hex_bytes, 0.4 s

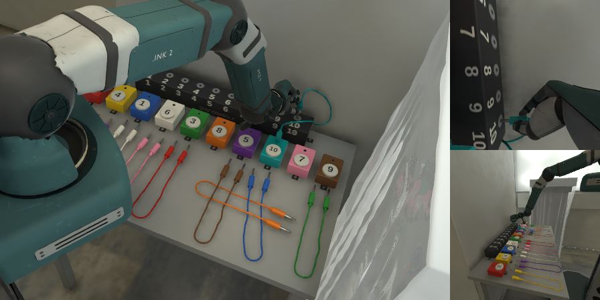R 278 829 910, 72 68 16, 3 -27 96, 3, tips 16 35 124, 16 60 125, 7 45 63. Base. Camera 1653, 7 75 66, 100 -9 0

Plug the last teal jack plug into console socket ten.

83E7E683B7F48077FBFFF80E8557D980F7A77D7800800800800800800
